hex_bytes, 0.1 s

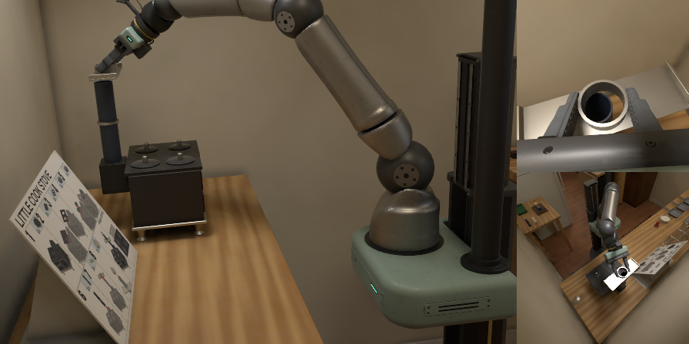R -381 190 1539, -78 62 8, 10 -1 100, 53. Base. Camera 606, -2 30 95, 100 5 0

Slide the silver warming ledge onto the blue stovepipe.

8097D182A8078058099C6800800800
